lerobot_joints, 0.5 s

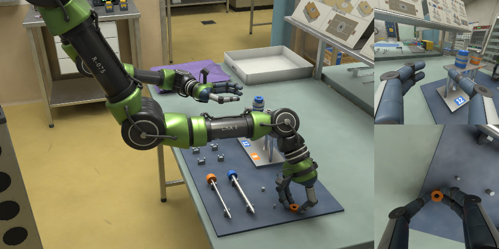R joints 23 18 73 -34 -69 -119, 551 -483 26, 0 0 -100, -21 98 0, 17, tips 0 -19 146, 12 15 148, -12 16 147. L joints -9 20 53 94 -78 -17, 664 -64 157, 69 -72 0, -72 -69 0, 45, tips 0 31 145, 12 -30 146, -12 -30 146. Torso joints 739. Base. Camera -81 -1025 735, 43 75 -50, 86 -51 -2
{"right_j1.pos": 23.0, "right_j2.pos": 17.6, "right_j3.pos": 73.0, "right_j4.pos": -34.2, "right_j5.pos": -68.6, "right_j6.pos": -118.8, "right_grip.pos": 14, "right_thumb_x.pos": 0.0, "right_thumb_y.pos": -18.7, "right_thumb_z.pos": 145.9, "right_index_x.pos": 11.5, "right_index_y.pos": 15.5, "right_index_z.pos": 147.5, "right_middle_x.pos": -11.5, "right_middle_y.pos": 16.0, "right_middle_z.pos": 147.4, "left_j1.pos": -8.8, "left_j2.pos": 20.4, "left_j3.pos": 53.0, "left_j4.pos": 93.8, "left_j5.pos": -77.8, "left_j6.pos": -17.5, "left_grip.pos": 35, "left_thumb_x.pos": 0.0, "left_thumb_y.pos": 31.4, "left_thumb_z.pos": 145.4, "left_index_x.pos": 11.5, "left_index_y.pos": -30.3, "left_index_z.pos": 146.5, "left_middle_x.pos": -11.5, "left_middle_y.pos": -30.5, "left_middle_z.pos": 146.3, "t1.pos": 738.5, "forward.pos": 0.0, "left.pos": 0.0, "turn_left.pos": 0.0}

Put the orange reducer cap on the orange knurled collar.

{"right_j1.pos": 22.5, "right_j2.pos": 17.3, "right_j3.pos": 78.1, "right_j4.pos": -33.3, "right_j5.pos": -72.6, "right_j6.pos": -121.7, "right_grip.pos": 0, "right_thumb_x.pos": 0.0, "right_thumb_y.pos": -1.4, "right_thumb_z.pos": 138.2, "right_index_x.pos": 11.5, "right_index_y.pos": 2.2, "right_index_z.pos": 141.8, "right_middle_x.pos": -11.5, "right_middle_y.pos": 2.9, "right_middle_z.pos": 141.6, "left_j1.pos": -8.8, "left_j2.pos": 20.3, "left_j3.pos": 53.0, "left_j4.pos": 93.8, "left_j5.pos": -77.8, "left_j6.pos": -17.5, "left_grip.pos": 36, "left_thumb_x.pos": 0.0, "left_thumb_y.pos": 31.2, "left_thumb_z.pos": 145.0, "left_index_x.pos": 11.5, "left_index_y.pos": -30.7, "left_index_z.pos": 147.0, "left_middle_x.pos": -11.5, "left_middle_y.pos": -31.2, "left_middle_z.pos": 146.6, "t1.pos": 738.6, "forward.pos": 0.0, "left.pos": 0.0, "turn_left.pos": 0.0}
